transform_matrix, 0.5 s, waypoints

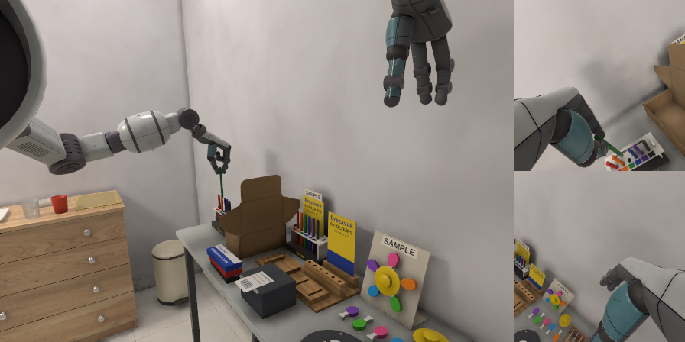R 601 -415 546, 0 0 -100, 100 0 0, 119, tips 21 -14 152, 30 130 154, 6 130 155. L 777 431 276, 1 0 -100, -98 19 -1, 0, tips 22 -43 152, 25 -68 155, 9 -56 78. Base. Camera 77 -639 542, 63 75 -21, 76 -65 -4
right matrix: -0.001 1.000 0.002 0.601 1.000 0.001 -0.002 -0.415 -0.002 0.002 -1.000 0.546; gripper: 0.119; thumb: 0.021 -0.014 0.152; index: 0.030 0.130 0.154; middle: 0.006 0.130 0.155
left matrix: -0.189 -0.982 0.014 0.777 -0.982 0.189 0.001 0.431 -0.003 -0.014 -1.000 0.276; gripper: 0.000; thumb: 0.022 -0.043 0.152; index: 0.025 -0.068 0.155; middle: 0.009 -0.056 0.078
base: 0.000 0.000 0.000

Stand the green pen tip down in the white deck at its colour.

right matrix: -0.001 1.000 0.002 0.601 1.000 0.001 -0.001 -0.415 -0.001 0.002 -1.000 0.546
left matrix: -0.192 -0.981 0.010 0.783 -0.981 0.192 0.012 0.431 -0.014 -0.008 -1.000 0.203; thumb: 0.024 -0.056 0.149; index: 0.027 -0.055 0.150
